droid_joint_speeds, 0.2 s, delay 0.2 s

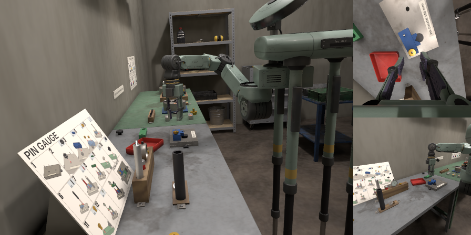R joints 71 116 -69 120 -57 94 159, 591 -14 146, 0 0 -100, -97 26 0, 38. Torso joints 609. Base. Camera 371 1189 446, 17 -95 -25, -99 -16 -7

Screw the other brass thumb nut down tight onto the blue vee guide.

[-0.05, 0.14, 0.21, -0.33, 0.17, 0.28, -0.07, 0.68, -0.002, 0.000, 0.000, 0.00]
